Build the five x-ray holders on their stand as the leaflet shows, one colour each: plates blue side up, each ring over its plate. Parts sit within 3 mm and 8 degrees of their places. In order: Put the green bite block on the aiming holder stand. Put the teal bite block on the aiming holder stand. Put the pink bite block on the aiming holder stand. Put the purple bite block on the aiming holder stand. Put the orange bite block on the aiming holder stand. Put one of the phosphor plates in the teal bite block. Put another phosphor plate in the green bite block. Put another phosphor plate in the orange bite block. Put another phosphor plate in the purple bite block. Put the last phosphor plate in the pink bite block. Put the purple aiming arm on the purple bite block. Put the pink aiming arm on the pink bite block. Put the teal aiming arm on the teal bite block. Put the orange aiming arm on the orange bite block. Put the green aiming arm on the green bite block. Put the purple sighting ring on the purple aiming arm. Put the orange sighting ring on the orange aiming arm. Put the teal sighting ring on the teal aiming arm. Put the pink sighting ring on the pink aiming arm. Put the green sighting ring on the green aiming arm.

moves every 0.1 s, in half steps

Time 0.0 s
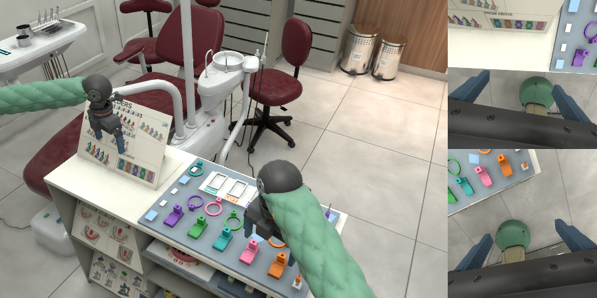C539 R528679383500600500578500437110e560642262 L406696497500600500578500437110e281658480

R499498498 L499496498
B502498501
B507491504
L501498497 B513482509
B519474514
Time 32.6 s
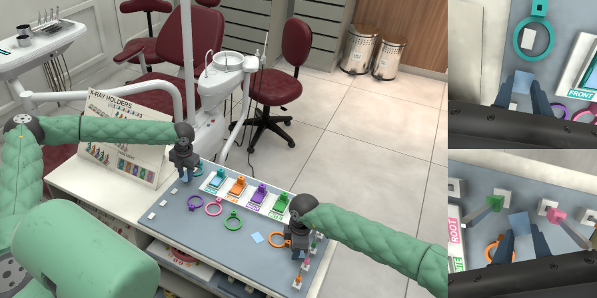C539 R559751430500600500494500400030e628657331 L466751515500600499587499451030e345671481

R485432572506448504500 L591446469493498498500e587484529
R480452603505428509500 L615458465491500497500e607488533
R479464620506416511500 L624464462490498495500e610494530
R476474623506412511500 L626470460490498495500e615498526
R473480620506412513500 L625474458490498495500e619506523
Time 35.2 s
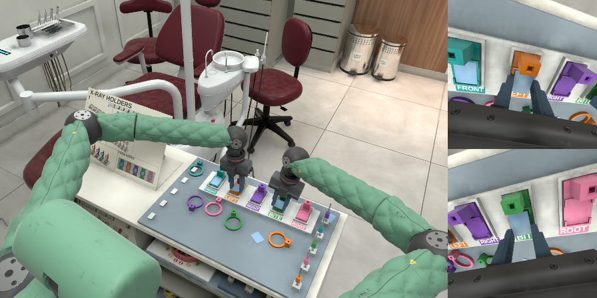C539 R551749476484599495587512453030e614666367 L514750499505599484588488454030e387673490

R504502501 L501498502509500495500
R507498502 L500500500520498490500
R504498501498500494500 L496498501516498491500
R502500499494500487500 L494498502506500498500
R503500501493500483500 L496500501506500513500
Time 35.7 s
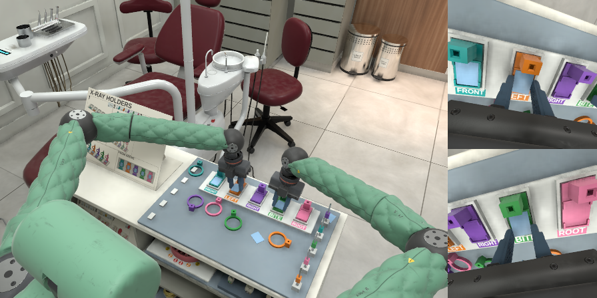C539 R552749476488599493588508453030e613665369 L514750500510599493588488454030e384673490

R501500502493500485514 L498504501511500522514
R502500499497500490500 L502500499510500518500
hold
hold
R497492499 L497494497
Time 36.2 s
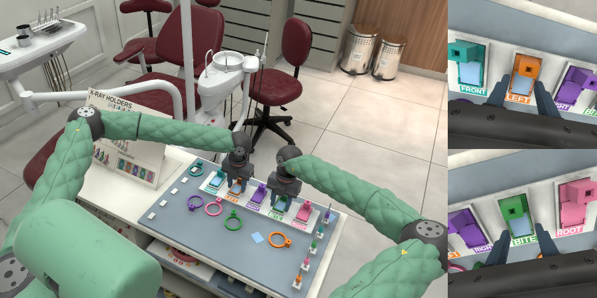C539 R552750476495599490588500453044e611663372 L514751500499600499588500453044e390670490

R497468497 L497478497e513494500
R501444497 L501460491500496500500
R523426495502504499500e501472491 L513452460500480500500
R552422492504508499497 L524458425500462500497
R580430489506512498500 L535470399500448500500
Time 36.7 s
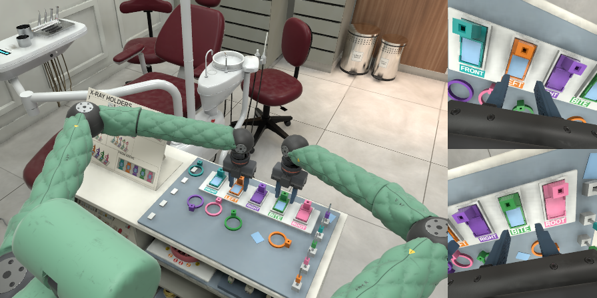C539 R557737476495600492587500450044e613656367 L516743492500600499594500466044e392665489

R601442487505514496500 L541480386500438500500e550488499
R611458488505516496500 L543492384500436500500e560486498
R613472487507518496500 L541496384500438500500
R615496486506518494500e522512464 L538500387500438500500
R608520489506516494500e518520471 L534504395500442500500
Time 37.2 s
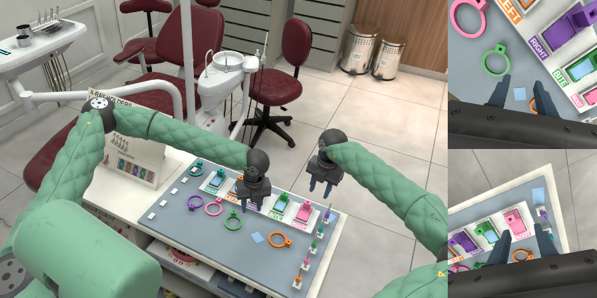C539 R586728472498600498578500438041e620654352 L526741462500600500598500522041e405660488

R579550492505512496500e512532490 L527508414500452500500
R548570493503508497500e506540504 L520512437500466500500
R518566498 L508508466499480498500
R504546499 L500502487
R496518499
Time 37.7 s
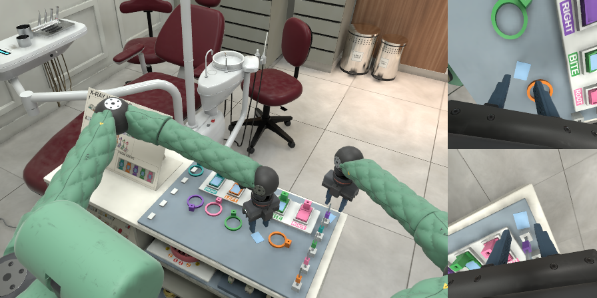C539 R598743471500600500574500433041e623660349 L531744448500600500588500548041e414659487

hold
hold
hold
hold
hold
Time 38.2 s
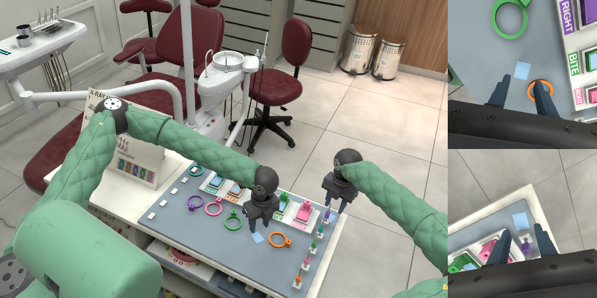C539 R598744470500600500574500433041e623660348 L531743448500600500588500547041e414659487

R496496501
R494494500 L496496499
hold
hold
hold
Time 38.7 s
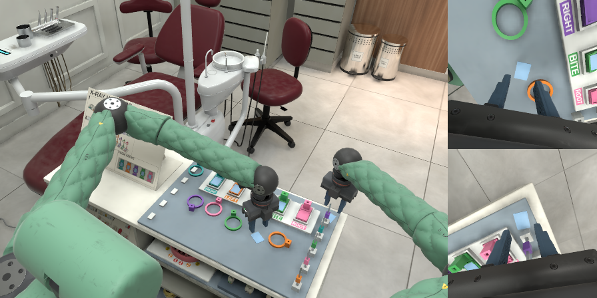C539 R598743471500600500574500433041e623660348 L531743448500600500588500547041e414659487

R496528501 L497528499
R496556501 L497558499
R496564501 L497566499
R498546501 L499548498e517532501
R497526499 L497526497500500500500
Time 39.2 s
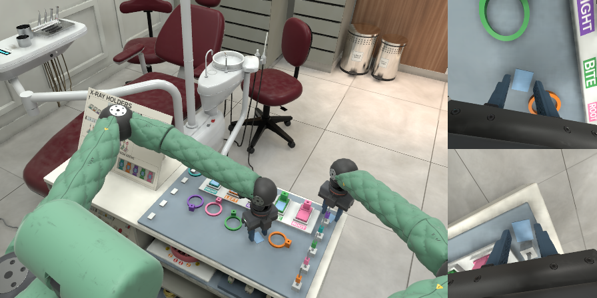C539 R598756471500600500574500433041e623666350 L531756448500600500588500547041e415666488

R497510497 L497512497
L497502499
R497498499499500498484 L498498501500498500484
hold
R498498501500500500500 L498498501500500500500
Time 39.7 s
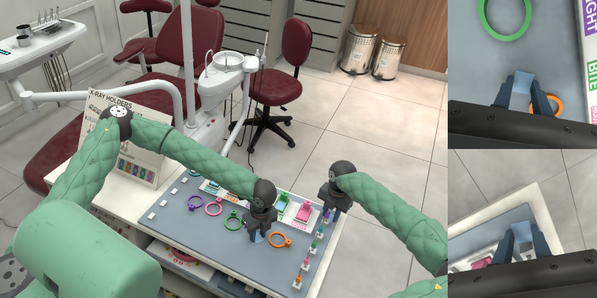C539 R598757471500600500574500433030e623667351 L531757448500600500588500548030e416667488

hold
R497492499 L497496499
R497468499500500500493 L497482499500500500493
R497434499500500500504e494480508 L499462504500504500504
R497402499e493462504 L499444530499522496500
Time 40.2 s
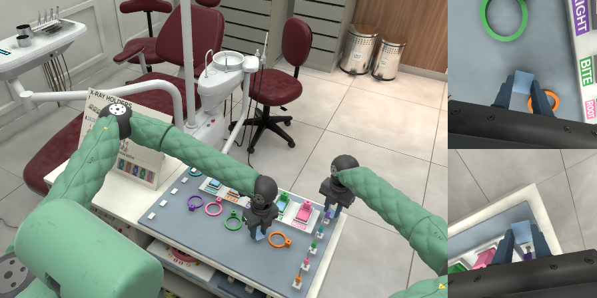C539 R598748471500600500574500433030e623664350 L531752449500600500589500545030e415665487

R495388497e492460502 L500438559498542492500
R487394498502498499500e492466507 L502444585497558490500
R477408499503494501500 L503452602494570489500
R449436497509484501500 L504462612493576490500
R418470495514476504500 L504472610491576490500e487532504
